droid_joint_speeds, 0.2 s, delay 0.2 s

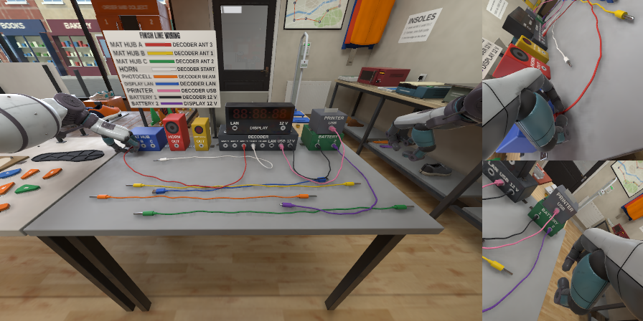R joints 144 83 -94 118 63 -73 33, 699 -500 144, 10 -25 -96, 99 0 10, 5, tips 24 40 134, 26 76 135, 9 54 93. L joints 131 52 -100 49 136 -72 -99, 919 518 23, 30 1 -95, -13 99 -3, 0, tips 24 -43 133, 27 -72 136, 9 -55 93. Torso joints 279. Base. Head 0 33. Camera 267 0 398, 84 0 -55, 0 -100 0

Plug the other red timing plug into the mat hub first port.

[0.00, 0.00, 0.00, 0.00, 0.00, 0.00, 0.00, 0.96, 0.000, 0.000, 0.000, 0.000, 0.000, 0.000, 0.000, 0.000, 0.000, -0.01, -0.04, 0.01, -0.09, 0.01, -0.03, -0.03, 1.00, 0.002, -0.004, -0.006, 0.004, 0.007, -0.008, 0.000, 0.000, -0.005, 0.000, 0.000, 0.000, 0.00, 0.00, 0.00]
